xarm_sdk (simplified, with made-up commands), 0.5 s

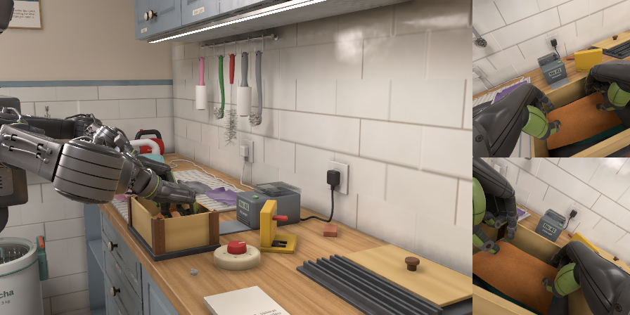R 429 -249 54, 28 16 -95, 96 -14 26, 14, tips 15 26 124, 15 68 126, 6 44 74, -10 40 66, -22 40 59. L 436 -135 84, 10 -36 -93, -98 15 -16, 14, tips 15 -26 124, 15 -68 126, 6 -43 74, -10 -40 66, -21 -39 60. Base. Camera -85 -1236 406, 56 81 -17, 82 -57 -1
right.set_servo_cartesian([429.4, -249.0, 54.1, 164.7, -11.3, 84.6])
right.set_gripper_position(127)
right.move_thumb(14.7, 26.3, 124.2)
right.move_index(15.1, 67.7, 125.6)
right.move_middle(6.2, 43.7, 73.9)
right.move_ring(-9.9, 39.9, 65.7)
right.move_little(-21.7, 39.5, 59.4)
left.set_servo_cartesian([436.0, -135.2, 84.2, -170.1, -19.6, -102.2])
left.set_gripper_position(126)
left.move_thumb(15.2, -26.4, 124.1)
left.move_index(14.8, -67.8, 125.9)
left.move_middle(6.3, -43.4, 73.8)
left.move_ring(-9.9, -40.3, 65.9)
left.move_little(-21.5, -39.4, 59.9)
base.move(0.0, 0.0, 0.0)

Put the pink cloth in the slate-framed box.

right.set_servo_cartesian([429.5, -247.2, 81.5, 168.2, -12.3, 83.9])
right.set_gripper_position(128)
right.move_index(14.6, 67.6, 125.8)
right.move_middle(6.2, 43.8, 73.8)
right.move_ring(-9.9, 39.8, 65.7)
right.move_little(-21.5, 39.5, 59.5)
left.set_servo_cartesian([437.8, -132.2, 105.7, -171.8, -18.6, -101.6])
left.set_gripper_position(129)
left.move_thumb(14.5, -26.0, 124.7)
left.move_index(15.4, -67.6, 125.2)
left.move_middle(6.2, -43.6, 74.1)
left.move_ring(-9.9, -40.2, 66.0)
left.move_little(-21.3, -39.4, 59.9)
base.move(-0.1, 0.0, 0.0)
